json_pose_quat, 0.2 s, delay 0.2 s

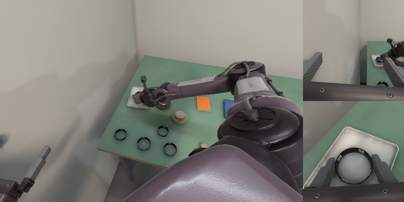R 594 -386 823, 71 -22 -67, -29 -96 0, 65. L 432 87 1113, 67 -74 -9, -74 -66 -13, 110. Camera 112 -52 1466, 48 -42 -77, -66 -75 0
{"right": {"position": [0.594, -0.386, 0.823], "rotation": [0.061, 0.904, -0.134, 0.402], "gripper": 0.065}, "left": {"position": [0.432, 0.087, 1.113], "rotation": [0.234, 0.653, -0.342, 0.634], "gripper": 0.110}}

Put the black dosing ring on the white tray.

{"right": {"position": [0.593, -0.385, 0.823], "rotation": [0.060, 0.904, -0.134, 0.401], "gripper": 0.079}}
